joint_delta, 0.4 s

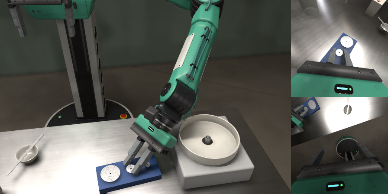R joints 114 2 -99 77 -65 88 -107, 568 105 314, 0 0 -100, 0 -100 0, 110. L joints 76 51 -97 73 125 -32 128, 764 311 37, 49 -57 -66, -75 -66 1, 24. Torso joints 654. Camera 1177 342 589, -78 1 -62, 1 100 0

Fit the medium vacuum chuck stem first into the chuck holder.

R500500500501500500500500 L500500501501500500500515
